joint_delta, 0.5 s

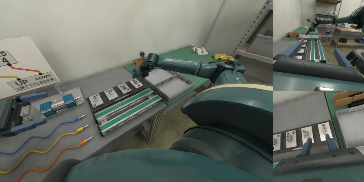R joints 60 70 -65 106 -126 58 42, 553 -368 1014, 64 -2 -77, -2 -100 1, 48. L joints 34 32 -18 91 -58 82 -73, 461 111 1115, -12 -99 -7, -98 12 -14, 110. Torso joints 460. Base. Camera 97 -47 1392, 60 -41 -69, -57 -82 0

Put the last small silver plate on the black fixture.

R504510506531502520516500 L500500500500500500500500 B500500500
